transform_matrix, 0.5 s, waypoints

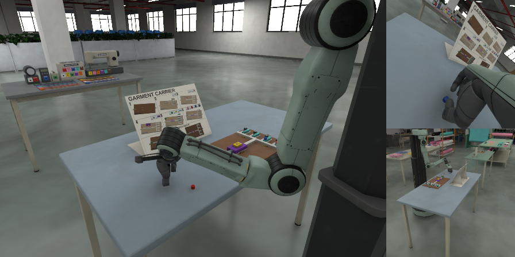R 379 332 871, 4 -1 -100, 98 -17 5, 11, tips 22 35 129, 23 78 131, 8 52 90, -13 48 80. Base. Camera -323 489 1387, 86 -33 -40, -36 -93 0
matrix: 0.173 0.984 0.044 0.379 0.985 -0.172 -0.015 0.332 -0.007 0.045 -0.999 0.871; gripper: 0.011; thumb: 0.022 0.035 0.129; index: 0.023 0.078 0.131; middle: 0.008 0.052 0.090; ring: -0.013 0.048 0.080
base: 0.000 0.000 0.000

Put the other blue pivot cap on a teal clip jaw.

matrix: 0.171 0.984 0.042 0.379 0.985 -0.171 -0.006 0.332 0.001 0.042 -0.999 0.848; thumb: 0.022 0.034 0.128; index: 0.023 0.077 0.131
